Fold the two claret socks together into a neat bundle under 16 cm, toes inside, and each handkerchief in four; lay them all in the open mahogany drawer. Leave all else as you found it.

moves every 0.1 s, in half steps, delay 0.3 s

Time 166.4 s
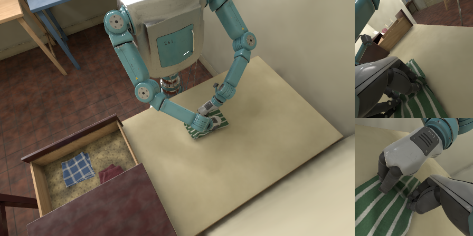C562 R540747363499600500589501547000t514534624i521549625m505549624e460683382 L529747382499600499589501546001t514465625i521450625m503448625e582682453

R498420496 L499422503
R498404496 L501406502502500499500
R499398498 L501400502
R499396498 L501400502
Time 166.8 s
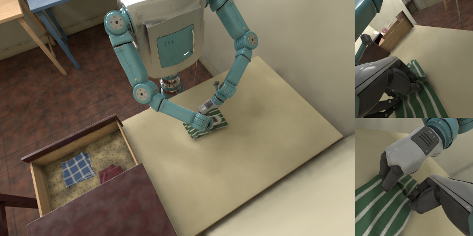C562 R539738363499600500589501547000t514534624i522548625m504550625e456682379 L530737382500600500589500546000t514465625i521450625m504449625e586678453

R502396504 L500400504
R506400515 L505404517e528454499
R512408530 L513410531
R521416546 L519418546500498500500
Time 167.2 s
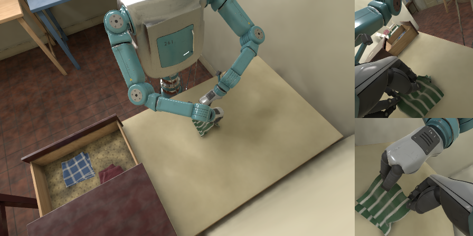C562 R539716363499600500589501546000t514534624i522548625m504550625e454677374 L530716382500600500589500546000t514465625i521450625m504449625e591670451

R526420559 L523424557
R527426560500498500500 L525430561
R525436557 L523436556
R519452542 L515454542
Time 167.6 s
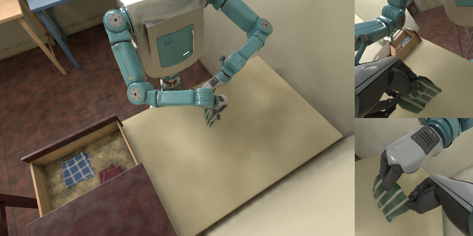C562 R542700371499600500589501546000t514535624i522548625m504550625e458672373 L533700390500600500588500547000t514465625i521450625m504449625e599662456

R511468528 L509472529
R505484513 L505486513
hold
hold
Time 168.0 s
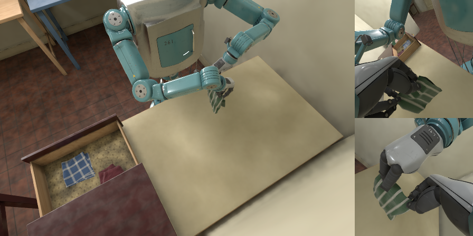C562 R547688381499600500588501547000t514535624i522548625m504550625e463668373 L537688400500600500588500547000t514465625i521450625m504449625e604657463

hold
hold
hold
hold
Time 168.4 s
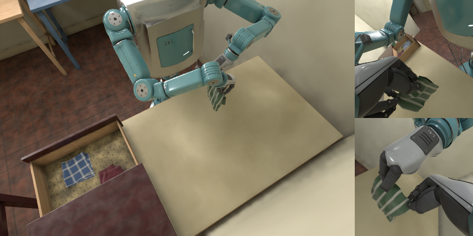C562 R548687382499600500588501547000t514535624i522548625m504550625e464668373 L538687401500600500588500547000t514465625i521450625m504449625e604656463

hold
hold
hold
hold
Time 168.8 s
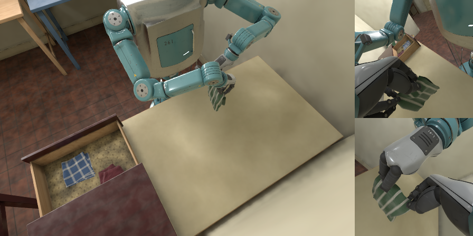C562 R548687382499600500588501547000t514535624i522548625m504550625e464668373 L538687401500600500588500547000t514465625i521450625m504449625e604656463

hold
hold
hold
hold
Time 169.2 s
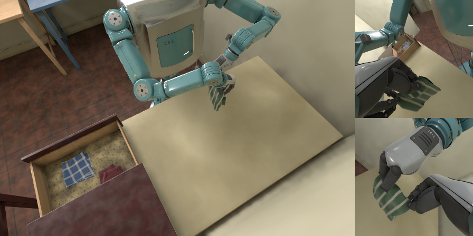C562 R547687382499600500588501547000t514535624i522548625m504550625e464668373 L538687401500600500588500547000t514465625i521450625m504449625e604656463

hold
hold
hold
hold
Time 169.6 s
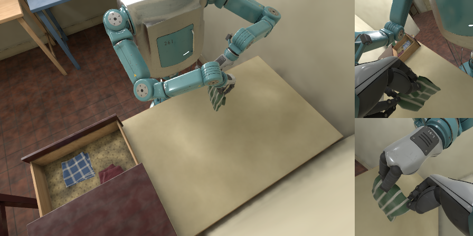C562 R547687382499600500588501547000t514535624i522548625m504550625e464668373 L538687401500600500588500547000t514465625i521450625m504449625e604656463

hold
hold
B500499500
B499495500
B499488500
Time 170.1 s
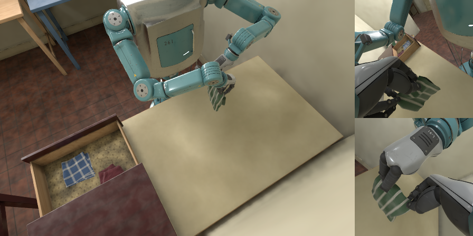C562 R547687382499600500588501547000t514535624i522548625m504550625e464668373 L538687401500600500588500547000t514465625i521450625m504449625e604656463

B498479500
B497471500
B496465501
B495458501
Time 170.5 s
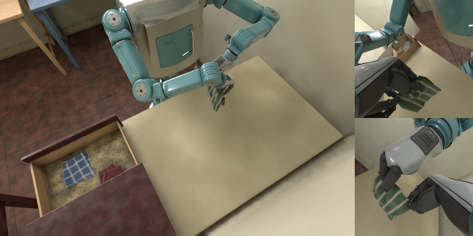C562 R543687381499600500588501547000t514535624i522548625m504550625e459668371 L533687399500600500588500547000t514465625i521450625m504449625e600656461

B495452500
B494447500
B494442501
B493438501
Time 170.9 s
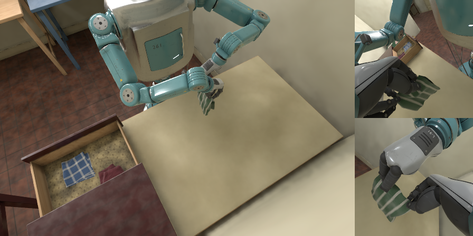C562 R529687375499600500588501547000t514535624i522548625m504550625e442668364 L519687394500600500588500547000t514465625i521450625m504449625e583656454

B493435501
B493433500
B492432500
B492431501
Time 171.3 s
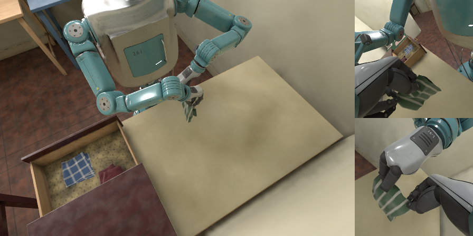C562 R505687365499600500588501547000t514535624i522548625m504550625e417668353 L495687383500600500588500547000t514465625i521450625m504449625e558656444

B493431501
B493432501
B493435501
B493438500
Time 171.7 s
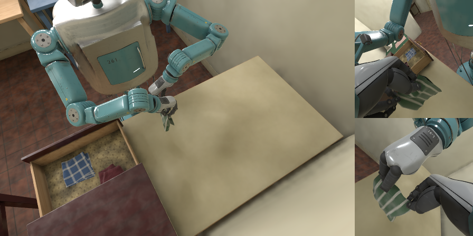C562 R476687353499600500588501548000t514535624i522548625m504550625e389668342 L466687372500600500588500548000t514465625i521450625m504449625e529656432

L501500502500498500500 B493441500
B494445501
B495451501
B495457500
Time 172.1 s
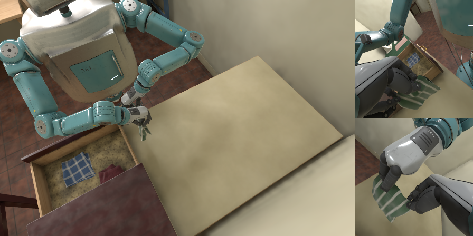C562 R447687340499600500588501548000t514535624i522548625m504550625e363668331 L437687359500600500588500548000t514465625i521450625m504449625e503656421

L503500503 B496464500
B497471500
B498478500
B498485500
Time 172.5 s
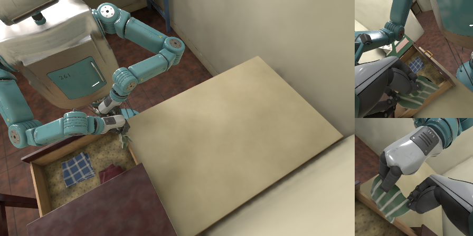C562 R429687333499600500588501548000t514535624i522548625m504550625e345668323 L419687351501600500587499549000t514465625i521450625m504449625e485656414

B499493501
hold
hold
hold
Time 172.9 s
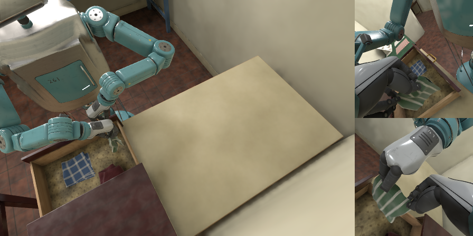C562 R422687330499600500588501548000t514535624i522548625m504550625e339668320 L412687349501600500587499549000t514465625i521450625m504449625e478656411

hold
hold
hold
hold
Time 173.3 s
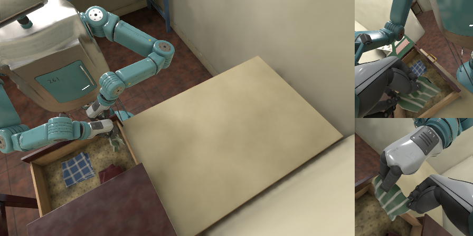C562 R423687330499600500588501548000t514535624i522548625m504550625e339668320 L413687349500600500587500549000t514465625i521450625m504449625e479656412

R500500500 L500500500
R500502500 L500502500
R501514502 L502514504
R502530506 L502530506
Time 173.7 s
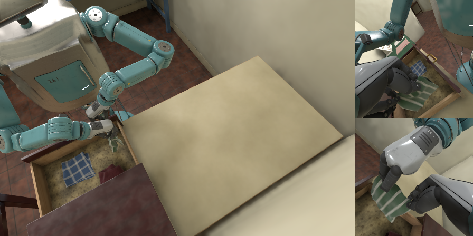C562 R423687330499600500588501548000t514535624i522548625m504550625e339668320 L413687349500600500587500549000t514465625i521450625m504449625e479656411

R503552507501500497500 L504552509500502500500
R504570509 L502572510
R500582506502500495500 L500584506501500497500
R496586500503500492500 L496586500504500494500
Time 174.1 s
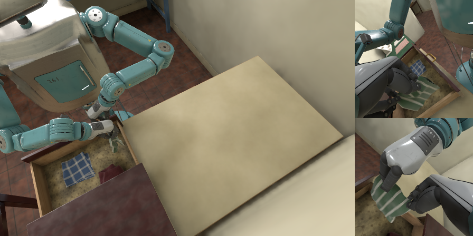C562 R423691331499600500588501548000t514534624i522548625m504550625e338671322 L413691350500600500587500548000t514465625i521450625m504449625e478659414

R482582488504500490500 L481582490505500491500
R466576479504500490500 L466576481504500490500
R450564473506500489500 L450566473505500487500
R439556467506500489500 L437556467505500487500
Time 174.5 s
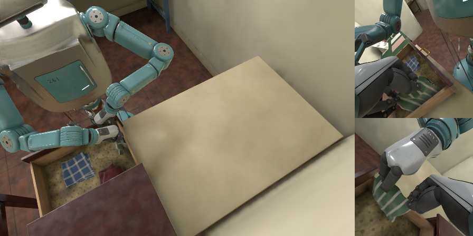C562 R423709332503600502588496548000t514535624i522548625m504550625e332681325 L413709350503600502588496548000t514465625i521450625m504449625e475667414

R432552461506500489500 L431550463506500489500
R432548461505500491500 L430548461505500491500
R433550463505500491500 L431548463503500492500
R436552464503500492500 L434550464503500492500
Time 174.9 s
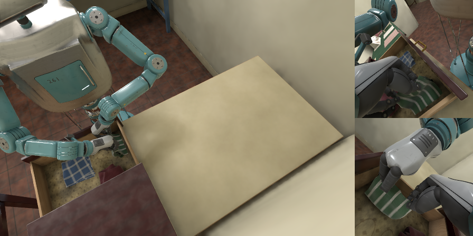C562 R412722326512599506587487548000t514535624i522548625m504550625e317688327 L402723345512599507587486547000t514464625i521450625m504449625e464674402

R438554465502500495500 L436552465502498495500
R446550468503500497500 L444548469502498495500
R460538477503500497500 L459536478
R477522486 L473522487499500498500
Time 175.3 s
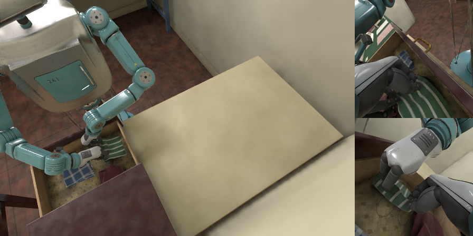C562 R398733318518598509586480547000t514535624i522548625m504550625e305691330 L388733337518598510586480546000t514464625i521450625m504449625e450679391

R489510494 L487512495
R497504497
hold
hold
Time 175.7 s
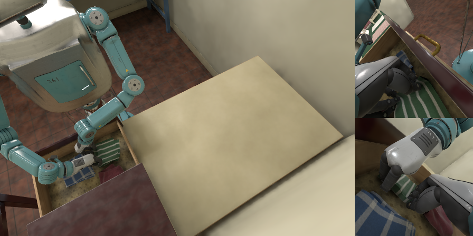C562 R390740314520597511585477547000t514534624i522548625m504550625e301691331 L380740333520597511586477547000t514465625i521450625m504449625e442680387

Rt502518494i498491496 L500500500t503480493m501506497
Rt502510496i499499499m500502499 Lt502489496i500503498m501499499
R498498496499500503500t501497499i500514501m500513500 L499496498501500502500t502503499i501485502m500487500
R496494495498500505500t501488500i500524502m500518500 L495492498499500507500t501513500i500480501m500485500e506494498
R489484489494500511500t500484501i499521500m500516500 L486484493495498513500t501516500i500481500m500485500
R482474488490500517500t500489501i499512499m500510500 L481474490490498517500t500511500m500490500
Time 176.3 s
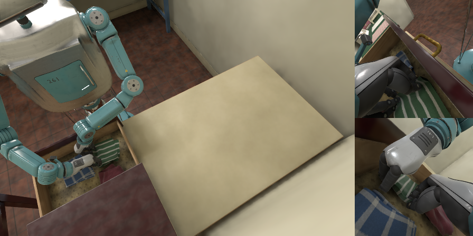C562 R390740314519598510586478547001t515537623i522552625m504554625e301691330 L380740333520597511586478546003t514463624i521447626m504445625e442680387

R481454486489500522500t500496500i500503499 L477454492488500522500i500496499
R483434485489502522500 L481434495489500522500
R489418489492506516500 L501418502491492515500
R493410494495514509500 L520410511495484509500
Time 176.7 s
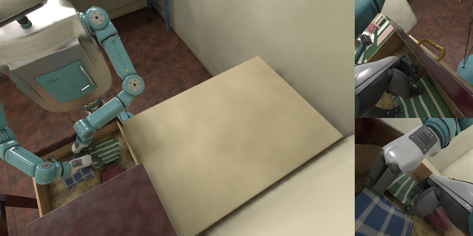C562 R387736312510599505587489548033t515522624i521572625m504570625e300687327 L376736331510599506587488548033t515477624i521429626m504430625e445680389

R497410497499524503500 L542412524497476503500
R497416497501530502500 L556416531501470502500
R498422496501534502500 L566422534501466502500
R500430494500536500500 L568430529502464499500
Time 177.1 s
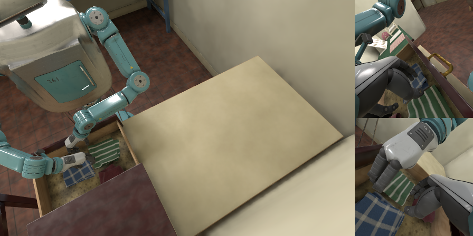C562 R385718309500600500591500541034t515522624i521572625m504571625e298681321 L377718332500600500584500555034t515478624i521429625m504429625e453677392

R503446490502536499500 L566446514502464499500
R504464483502536499500 L566464499502464499500
R507480475500538500500 L568480485500462500500
R510488472500538500500 L568488477500462500500
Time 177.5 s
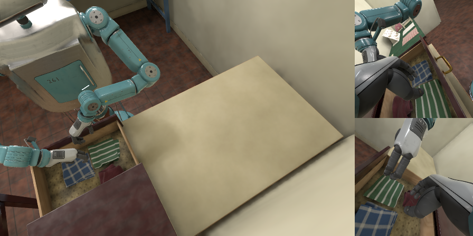C562 R384701308500600500599500514034t515522624i521572625m504571625e296678319 L393701339499600500564500576034t515478624i521429625m504429625e464672400

R510490472500536500500 L567492473502462499500
R509490470500536500500 L569492472501462497500
R509492470500538500500 L569492472499462498500
R508492471500538500500 L569494474500462500500
